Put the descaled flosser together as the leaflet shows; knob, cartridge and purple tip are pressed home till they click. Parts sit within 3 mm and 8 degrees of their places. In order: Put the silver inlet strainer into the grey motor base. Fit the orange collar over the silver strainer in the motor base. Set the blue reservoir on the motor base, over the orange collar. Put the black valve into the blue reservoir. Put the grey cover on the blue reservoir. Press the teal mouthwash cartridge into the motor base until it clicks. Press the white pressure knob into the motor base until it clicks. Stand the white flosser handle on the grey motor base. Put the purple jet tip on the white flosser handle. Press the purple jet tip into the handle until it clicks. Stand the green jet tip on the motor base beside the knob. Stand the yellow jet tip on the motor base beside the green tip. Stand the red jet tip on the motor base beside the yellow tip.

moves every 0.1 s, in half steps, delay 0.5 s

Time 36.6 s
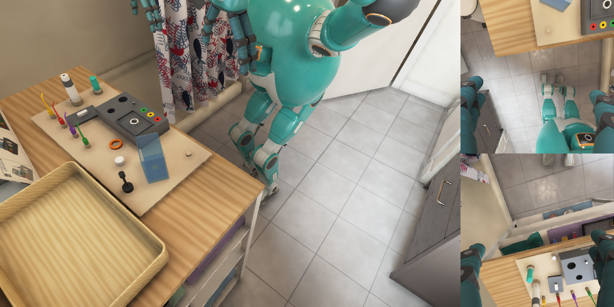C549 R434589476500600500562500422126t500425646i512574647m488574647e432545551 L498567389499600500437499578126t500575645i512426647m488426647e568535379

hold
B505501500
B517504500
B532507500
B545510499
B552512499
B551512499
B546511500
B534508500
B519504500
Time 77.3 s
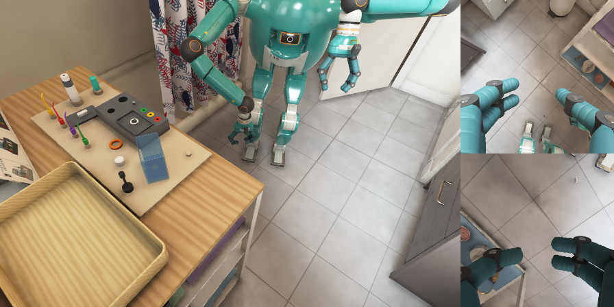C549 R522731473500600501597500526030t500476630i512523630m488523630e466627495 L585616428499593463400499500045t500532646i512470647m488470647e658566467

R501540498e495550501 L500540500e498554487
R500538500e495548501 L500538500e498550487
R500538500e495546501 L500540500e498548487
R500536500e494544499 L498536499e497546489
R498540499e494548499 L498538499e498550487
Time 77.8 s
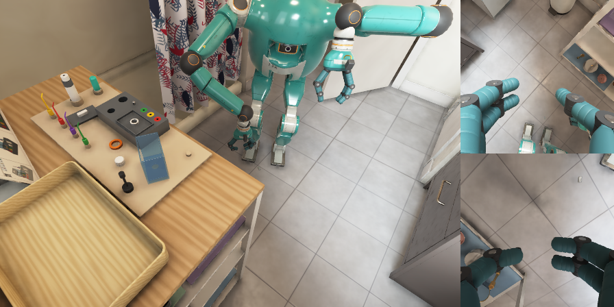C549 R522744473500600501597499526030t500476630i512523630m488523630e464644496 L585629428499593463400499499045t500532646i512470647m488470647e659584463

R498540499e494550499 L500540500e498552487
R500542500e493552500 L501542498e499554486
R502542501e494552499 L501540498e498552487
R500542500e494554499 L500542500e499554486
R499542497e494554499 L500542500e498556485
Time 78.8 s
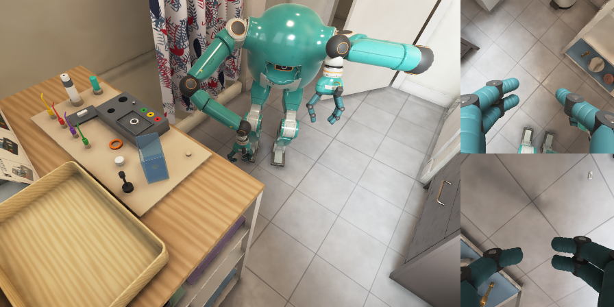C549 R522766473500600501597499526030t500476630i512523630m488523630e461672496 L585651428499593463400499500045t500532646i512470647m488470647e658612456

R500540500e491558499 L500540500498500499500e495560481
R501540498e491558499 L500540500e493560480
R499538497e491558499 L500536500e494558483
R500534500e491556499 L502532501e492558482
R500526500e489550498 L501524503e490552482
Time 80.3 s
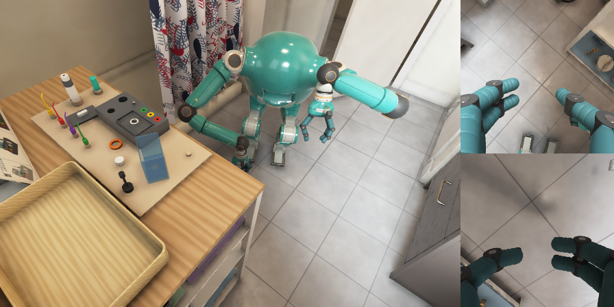C549 R522788472500600500597500526030t500476630i512523630m488523630e455705496 L585673429499593463400499499045t500532646i512470647m488470647e655647445

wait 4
Re502482485
Re503468472
R501500498e505464468
Re508464470
R508508502
R522528511
R536550521
R547564526
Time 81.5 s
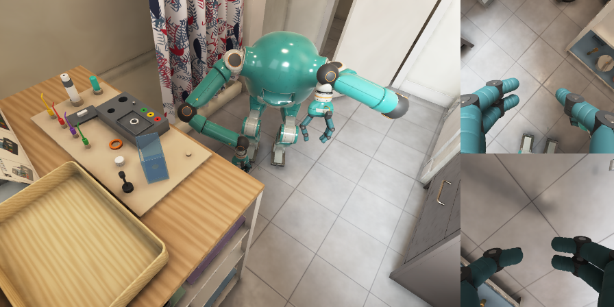C549 R522789472500600500597500526030t500476630i512523630m488523630e456702493 L585673429500593463400499499045t500532646i512470647m488470647e655647445

R554572530498500499500
R557576529
R556574531
R556570535
R554564542
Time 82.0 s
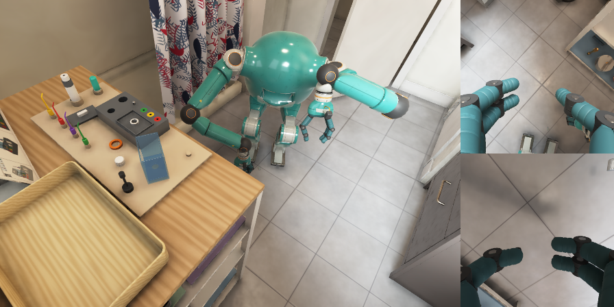C549 R526794475500600501597500526030t500476630i512523630m488523630e461702489 L585673429500593463400499499045t500532646i512470647m488470647e655647445

R547552546e548542517
R541540552
R536528554
R532520556
R529514561
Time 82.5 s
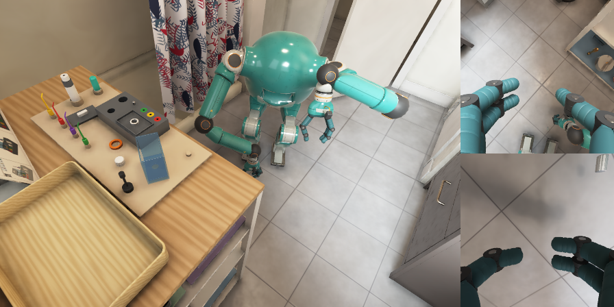C549 R542814483500600500597500526030t500476630i512523630m488523630e476720492 L585673429500593463400499499045t500532646i512470647m488470647e655647445

R526508562
R525504564
R523504563e520516517
R521504552e524508503
R514502536e521502496
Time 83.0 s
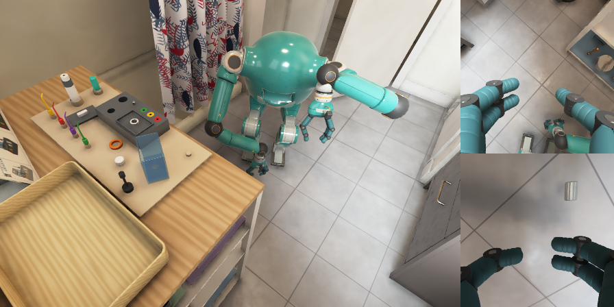C549 R554825499500600500597500526030t500476630i512523630m488523630e488731499 L585673429500593463400499499045t500532646i512470647m488470647e655647445

R506500517e509500496
hold
R500500500
hold
R498504496
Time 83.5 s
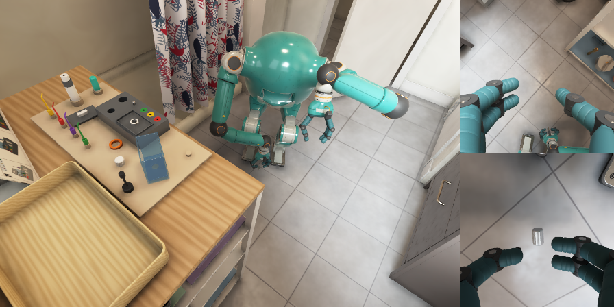C549 R560826514500600500597500526030t500476630i512523630m488523630e493735502 L585673429500593463400499499045t500532646i512470647m488470647e655647445

R493514489t500502499i500498500m500498500
R492522486t500500499i500499500m500499500
R495528492t500503499i500498499m500498499
R498526499t500501500i500499500m500499500
R500522500
R502514501t500503499i500497499m500497499
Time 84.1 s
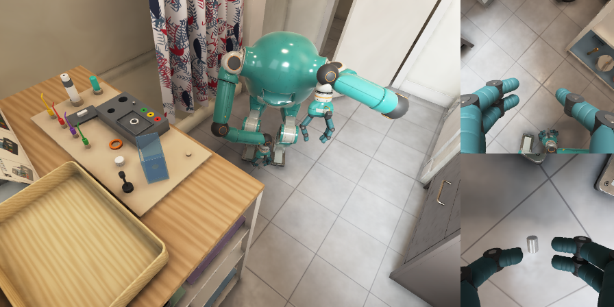C549 R560826516500600500597500526030t500476630i512523630m488523630e494735502 L585673429500593463400499499045t500532646i512470647m488470647e655647445

Rt500501500i500499500m500499500
R500502500t500503499i500498499m500498499
Rt500499501i500501501m500501501
hold
Re504494489
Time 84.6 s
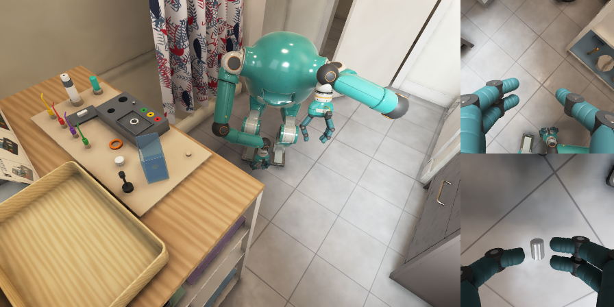C549 R559833514500600500597500526027t500478629i512521630m488521630e495736504 L585673429500593463400499499045t500532646i512470647m488470647e655647445

Re515484471
R503500499e522478462
R503500499e526476460
Rt500504500i500497500m500497500e527476462
R498500499500498500500t500505500i500495500m500495500
R498502499
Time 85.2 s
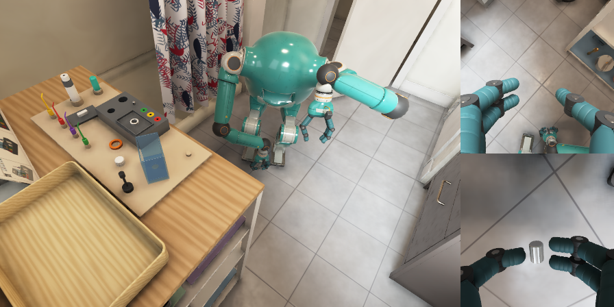C549 R559834514500600500597500526025t500478629i512521630m488521630e497735501 L585673429500593463400499499045t500532646i512470647m488470647e655647445

R498502499500500500500t500503500i500495500m500495500
Rt500502500i500495500m500495500
Rt500502500i500495500m500495500
Rt500503500i500495500m500495500
Rt500499500i500499500m500499500
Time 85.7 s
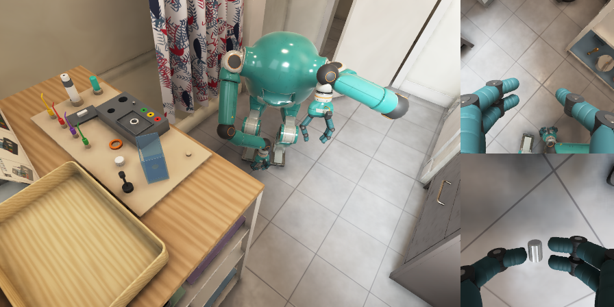C549 R559834514500600500596500527019t500482629i512518631m488518631e502731495 L585673429500593463400499499045t500532646i512470647m488470647e655647445

Rt500501499i500499499m500499499
Rt500503497i500498498m500498498
Rt500504497
Rt500505498i500497499m500497499
Ri500497499m500496499
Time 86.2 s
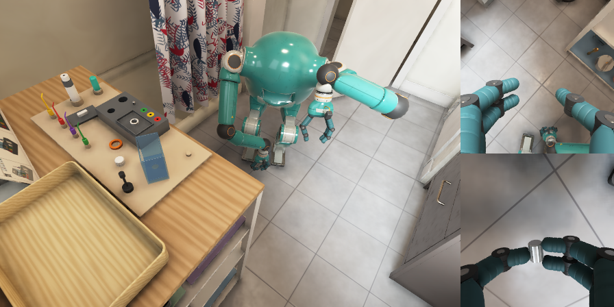C549 R559834514500600500596500526011t500484630i512512631m488512631e502731495 L585673429500593463400499499045t500532646i512470647m488470647e655647445

hold
R500494500m500496498
R500486500e499490490
R500482500e498488487
R500482500
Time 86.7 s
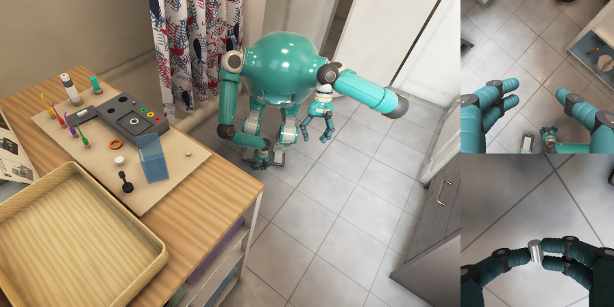C549 R559834514500600500596500526010t500485628i512512630m488512630e501731495 L585673429500593463400499499045t500532646i512470647m488470647e655647445

R500482500
R503480499
R503482499
R500484500
R500488500
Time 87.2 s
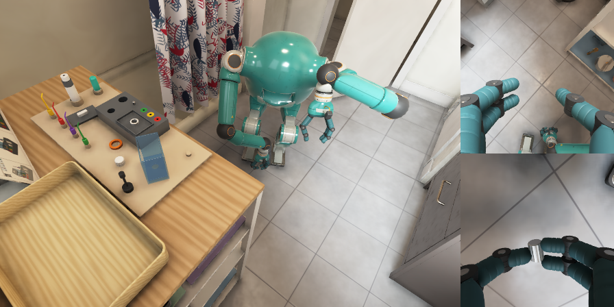C549 R559831514500600500596500526010t500485629i512512630m488512631e501729493 L585673429499593463400499499045t500532646i512470647m488470647e655647445

hold
hold
hold
hold
hold
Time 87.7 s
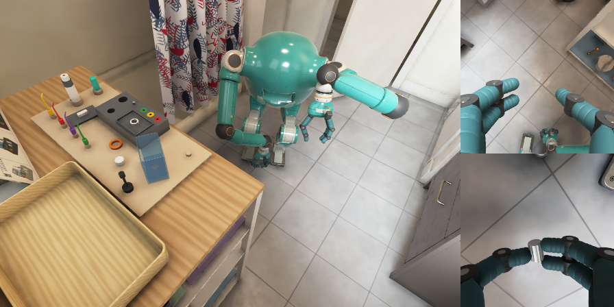C549 R559826514500600500596500526010t500485629i512512630m488512631e500727491 L585673429500593463400499499045t500532646i512470647m488470647e655647445

R502502501m500495497
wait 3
R490498478
R482494452
R476490435
R474488426e478464466
R469482426e476458465
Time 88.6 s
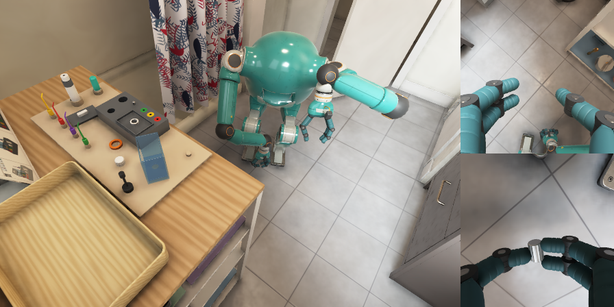C549 R559826514500600500596500526010t500485629i512512630m488512631e500727491 L585673429500593463400499499045t500532646i512470647m488470647e655647445

R465474430e470454468
R460462439e462450470
R455452446
R451440457
R448430467
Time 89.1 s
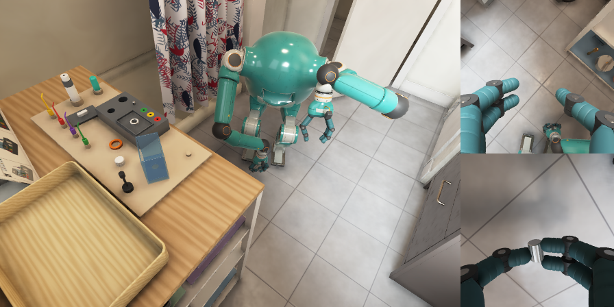C549 R554824499500600500596500526010t500485629i512512630m488512631e494719484 L585673429500593463400499499045t500532646i512470647m488470647e655647445

R447426476
R448424481e443428490
R448424481e446426493
R450428482e447428499
R460442485e457442505
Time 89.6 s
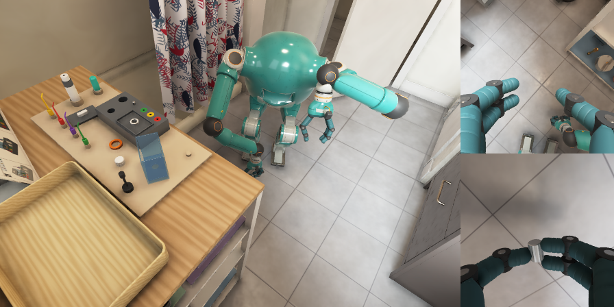C549 R543813485500600500596500526010t500485629i512512630m488512631e484708478 L585673429499593463400499499045t500532646i512470647m488470647e655647445

R471458490e471458506
R485478494
hold
hold
hold
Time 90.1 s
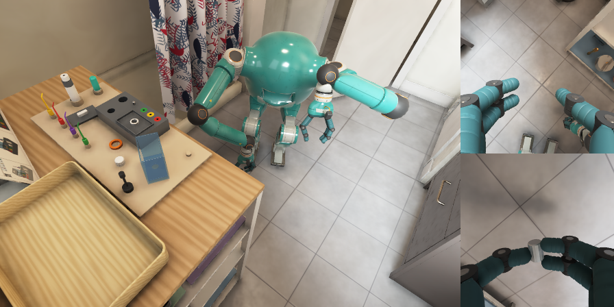C549 R528792479500600500596500526010t500485629i512512630m488512631e469688476 L585673429499593463400499499045t500532646i512470647m488470647e655647445

R500498500 L500498500
R500492500e493498508 L500492500e498500499
R498482499t500503499i500498500m500494496e488494516 L499482502497500501500e497494501
R497474501e491486520 L499472502e498484503
R500468500e495476520 L501466503e499474506
R501462498e497468521 L502460501e499466509
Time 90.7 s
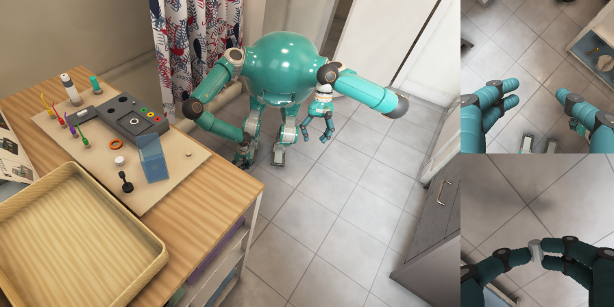C549 R525787478500600500596500526010t500485629i512512630m488512631e465683477 L585673429500593463400499499045t500532646i512470647m488470647e655647445

R500454500498500499500e496460523 L500452500e498458511
R498446499e494456522 L499448502e496454511
R498448499e496456519 L499450502e498456511
R500458500e500462516 L500458500e500460512
R500462500e502464515 L500460500e501462510
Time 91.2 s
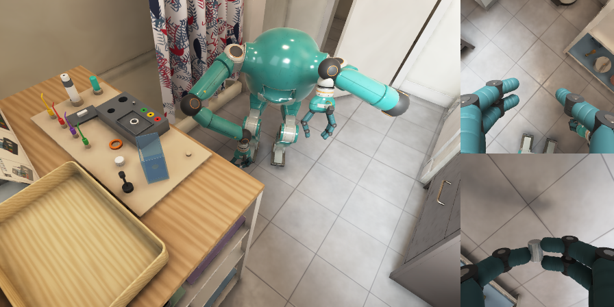C549 R524780478500600500596500526010t500485629i512512631m488511630e463677482 L585666429499592462400499499045t500532646i512470647m488470647e654641447

R500460500e502462515 L500458500e501460510
R500462500e504462514 L500462500e503460511
R500462500e504464514 L500462500e501460510
R500460500e502464513 L500462500e501460510
R500466500e503466511 L500466500e501464510
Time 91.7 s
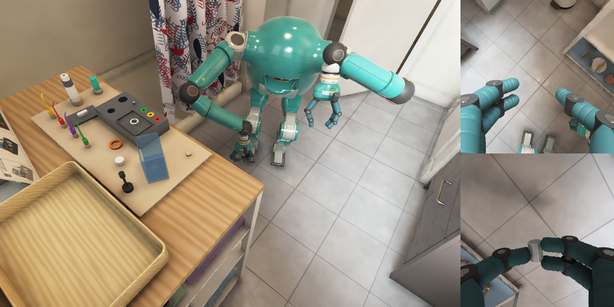C549 R524768477500600499596500526010t500485629i512511631m488511630e462668486 L585654429499592462400499499045t500532646i512470647m488470647e653632449

R500464500e503466511 L500464500e499464509
R500462500e502464513 L498462499e499462509
R499462502e502464513 L498462499e501460510
R500460500e502462513 L501460498e502460508
R498456499e500462512 L501456498e500458507
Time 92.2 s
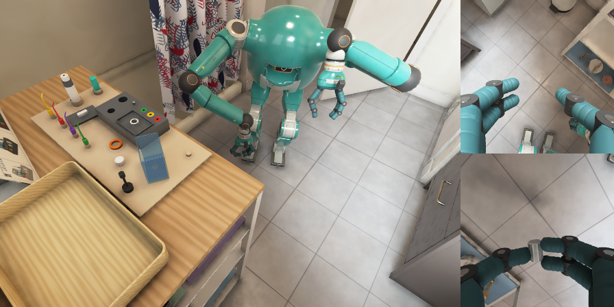C549 R524757477500600499596500526010t500485629i512511631m488511630e462657490 L585643429499592462400499499045t500532646i512470647m488470647e654620452

R498458499e501464510 L500458500e500460507
R500462500t500504498i500497498m500496497e502466508 L500464500e500462507
R500464500e502468508 L500464500e500464507
R500464500e502468508 L500464500e499464506
R500462500e502466508 L500462500e499462506
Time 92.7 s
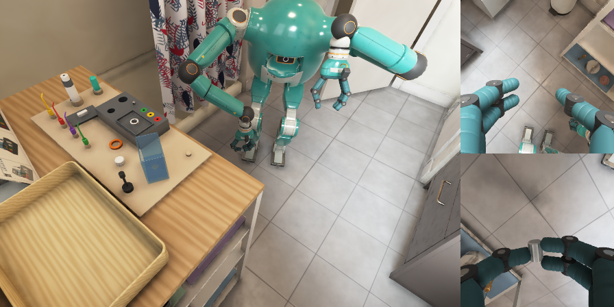C549 R524745477500600499596500526010t500485629i512512631m488511630e462645494 L585631429499592462400499499045t500532646i512470647m488470647e653607455

R500460500e501466510 L500460500e500460507
R500456500e499464509 L500456500e499458506
R500460500e499466509 L500458500e499460506
R500464500e502468508 L500464500e500462504
R500460500e501466510 L498460499e500460507
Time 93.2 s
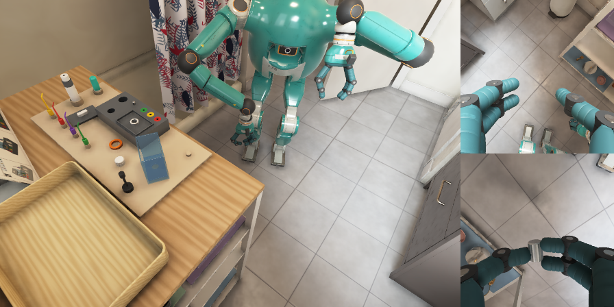C549 R524734477500600499596500526010t500485629i512511630m488512630e463636496 L585621429499592462400499499045t500532646i512470647m488470647e653597456

R500458500e501464510 L500458500e500458507
R499458502e501466510 L500460500e500458507
R499462502502500501500e502470513 L500464500e500462507
R500468500e504472514 L500468500e502462508
R500474500e506474513 L500474500e504462509
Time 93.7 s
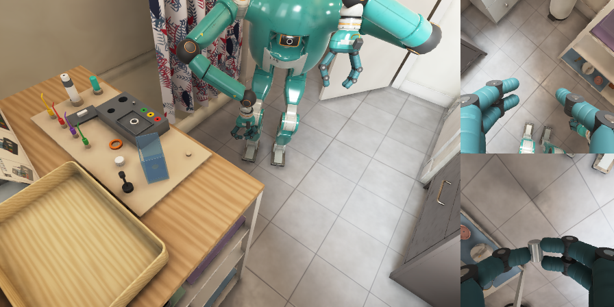C549 R524724477501600499596500526010t500485629i512511630m488512630e462628498 L585611429499592462400499499045t500532646i512470647m488470647e653588458

R501484503e504486514 L498484499e501476505
R500492504e500498512 L499492497502500501500
R500500504e498506508 L500500500
L500500500
hold
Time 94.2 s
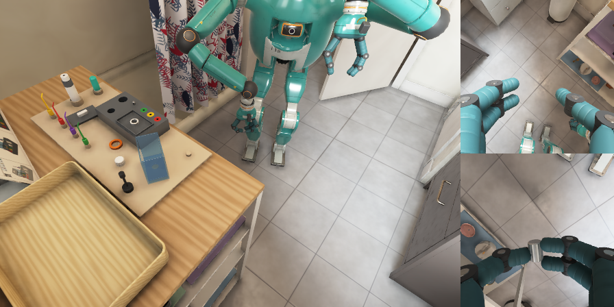C549 R524714477500600499596500526010t500485629i512511630m488512630e463619502 L585600429499592462400499499045t500532646i512470647m488470647e653577460

L500496500
hold
R498488499500504500500i500498499m500497499
R496466495500512500500t500503499
R491444492500522500500
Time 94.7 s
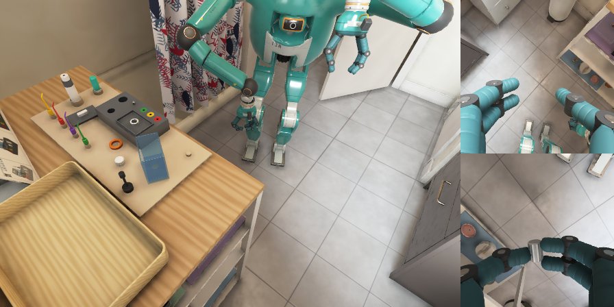C549 R525712478500600500596500527010t500485629i512511630m488512630e463618504 L585599429499593463400499499045t500532646i512470647m488470647e654574460

R487422490500530500500
R486410489500534500500
R486406489500536500500t500502499
R486406489501538498500
R486406489501536498500
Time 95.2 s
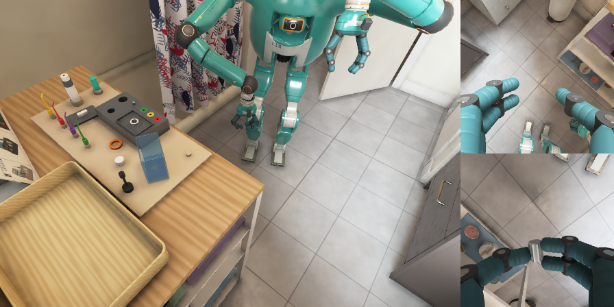C549 R524707477500600500598500520010t500485629i512511631m488512630e462616504 L585599429499593462400499499045t500532646i512470647m488470647e654574461

R486408489502536501500e485444502
R486408489502536501500i500499500
R488408488500536500500
R487410490500536500500
R487408490500536500500
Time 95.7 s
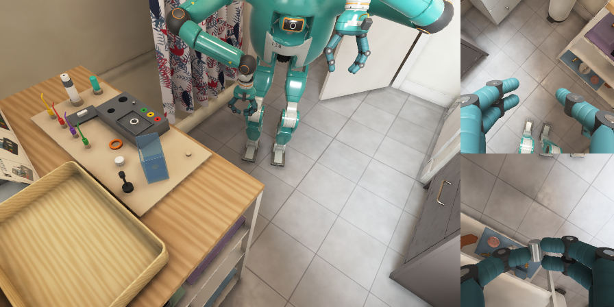C549 R519680474501600500599499484010t500485630i512511630m488512630e454602507 L585599429499593462400499499045t500532646i512470647m488470647e654574461

R489412491500536500500
R488414493502536501500
R488412493502536501500e496450507
R491414492500536500500e499450506
R491416492500536500500e501456505
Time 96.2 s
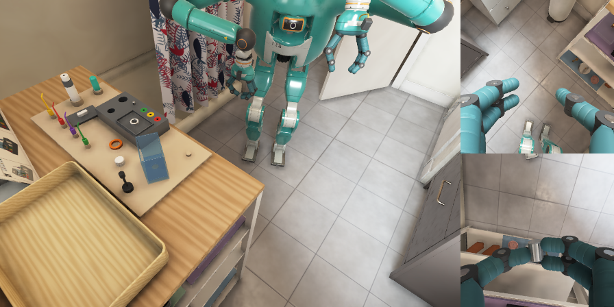C549 R516655472500600500588500452010t500485630i512512631m488512630e450588508 L585599429499593462400499499045t500532646i512470647m488470647e654574461

R491416492500534500500e500458507
R491414492500536500500
R490414494500536500500
R490414494500536500500
R491422495500532500500
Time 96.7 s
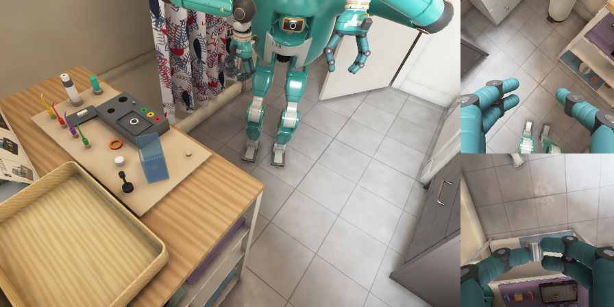C549 R513632470500600500566500425010t500485630i512512631m488512630e449576510 L585598429499593462400499499045t500532646i512470647m488470647e654574461

R493440496500524500500
R495460497500516500500
R498482496500508500500
hold
hold
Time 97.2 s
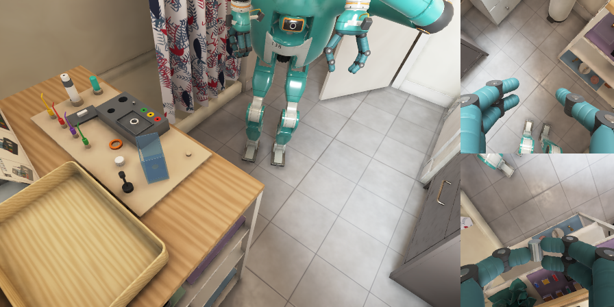C549 R510611468500600500541500409010t500485630i512512631m488512630e450567512 L585598429499593462400499499045t500532646i512470647m488470647e654574460

hold
B504500497
Ri500498499m500498499 B511501490
B521503481
B530504472
R500502496 B539504465
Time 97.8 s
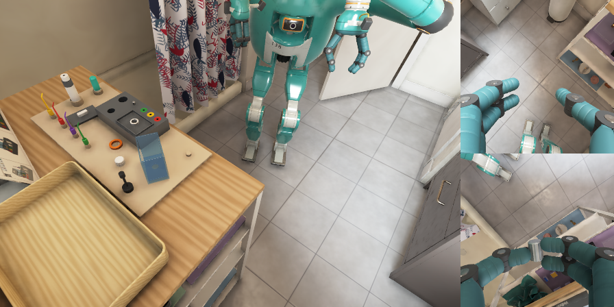C549 R509604467500600500531500405010t500485630i512512631m488512630e451563512 L585598429499593462400499499045t500532646i512470647m488470647e654574461

B546505458
B553505451
B558505446
B563505442
B566506439
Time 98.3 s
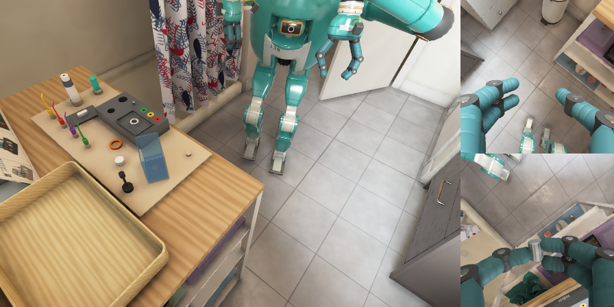C549 R502604462500600500525500403010t500485630i512511631m488512631e447563510 L575598418496593462400499506045t500532646i512470647m488470647e647574448

B568506437
B569505437
B568505437
B565505440
B561505443
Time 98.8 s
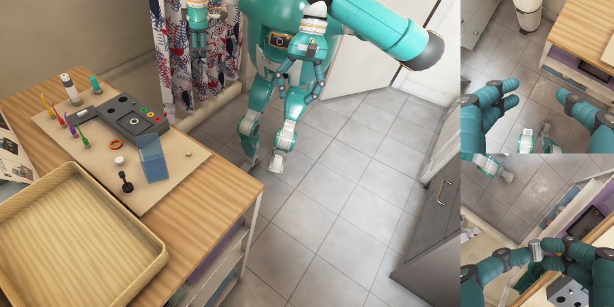C549 R477604448500600500505500400010t500485630i512511631m488512631e434563506 L540598390489593464403499526045t500532646i512470647m488470647e618574408

B558505446
B552505451
B545505458
B537504466
B529503473
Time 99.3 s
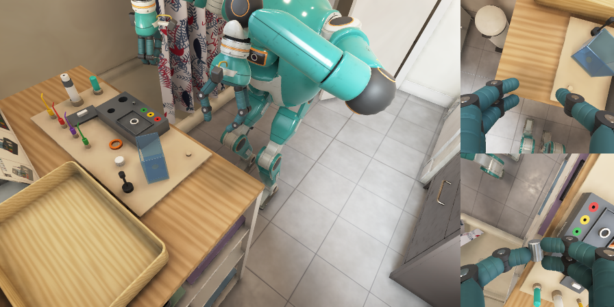C549 R441604437500600500480500402010t500485630i512511631m488512631e412563505 L487598365480593468413499549045t500532646i512470647m488470647e562574359

B520503481
B511502490
hold
hold
hold
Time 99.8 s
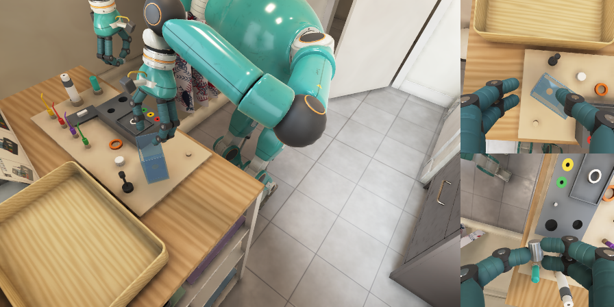C549 R419604435501600500465500406010t500485630i512511631m488512631e401563507 L454599357476593471422499562045t500532646i512470647m488470647e527574340

hold
hold
hold
hold
R498502499497508493500
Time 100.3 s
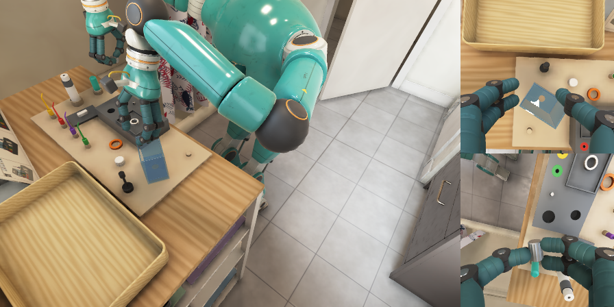C549 R417603436500600500463500407010t500485630i512511631m488512631e400563507 L450598357475593472423499563045t500532646i512470647m488470647e523574338

R493506496495516485500
R490510497492522482500
R491512495489526479500
R490512494488528477500
R490512494487528478500
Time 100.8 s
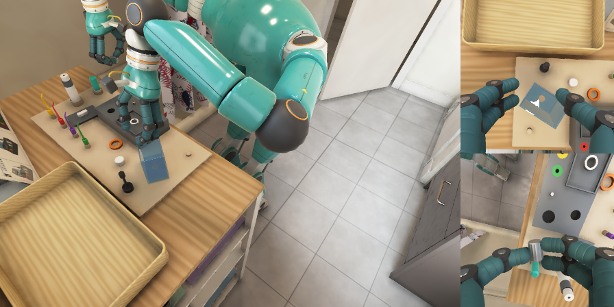C549 R416604435501600500463500407010t500485630i512511631m488512631e400563507 L450598357475593472423499563045t500532646i512470647m488470647e523574338

R491512495484528479500
R491512495484528479500
R491512495483528481500
R491512495481528482500
R493512496481528482500
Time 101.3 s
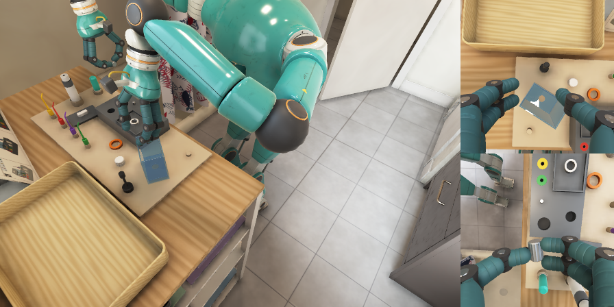C549 R414607433520597487441501419010t500485630i512511631m488512631e399568514 L450598357475593472423499563045t500532646i512470647m488470647e523574338

R493512496482528483500
R493512496480526483500
R493514496478526487500
R493514496478528487500
R493512496478528487500
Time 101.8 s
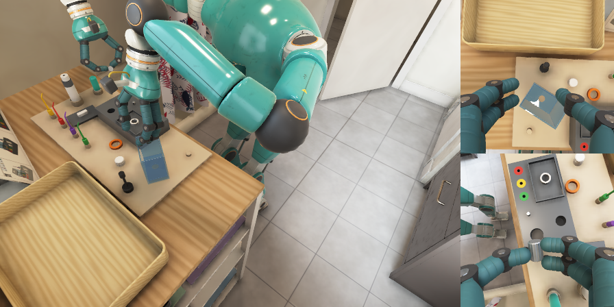C549 R412609431531589467423502436010t500485630i512511631m488512631e400571523 L450598357475593472423499563045t500532646i512470647m488470647e523574338

R493512496477528488500
R496514495476528490500
R496514495477528491500
R496514495476528493500
R496514495474528494500
